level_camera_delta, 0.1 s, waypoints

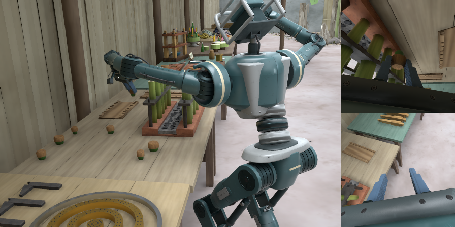R 442 211 2063, -21 68 70, 94 -6 34, 50. L -217 418 1772, 37 87 33, -66 -1 76, 30. Base. Camera 1350, -1 30 95, 100 5 0

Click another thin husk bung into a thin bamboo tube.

R500501500 L561409552500494500470 B500500500
